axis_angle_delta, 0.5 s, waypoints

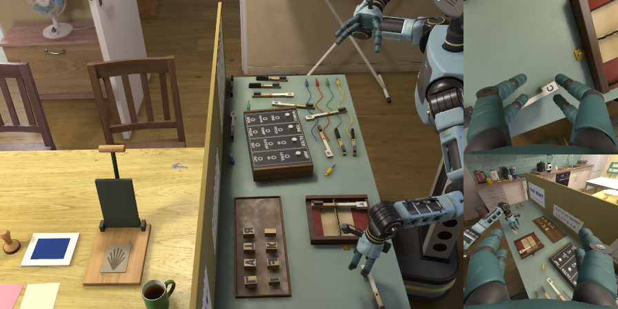R 361 88 483, 29 87 -39, 94 -33 -4, 112, tips 19 -66 131, 19 66 131, -19 66 131, -19 -66 131. L 283 643 74, 17 -4 -99, -22 -97 1, 42, tips 19 29 131, 19 -29 131, -19 -29 131, -19 29 131. Base. Camera 417 1523 1264, 19 -72 -67, -97 -22 -4

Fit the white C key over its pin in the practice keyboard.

right position: 0.0 0.0 0.0; rotation: 0.34 -0.92 -0.21 0.1
left position: -6.2 12.2 -0.2; rotation: 0.04 -0.48 0.87 35.8; gripper: 4.2; thumb: 0.0 0.1 0.0; middle: 0.0 0.0 0.0; ring: 0.0 0.0 0.0
base: 0.0 0.0 0.0
